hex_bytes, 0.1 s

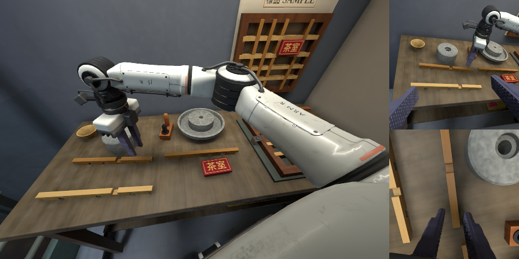R -212 362 301, 1 100 -1, 23 0 97, 33. L -389 116 -45, 21 55 81, 93 -37 1, 128. Base. Head -26 42. Camera 1248, 0 67 74, 100 0 0

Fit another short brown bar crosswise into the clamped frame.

8C87DC8387F880472CBE5800800800800800800000800800800800800
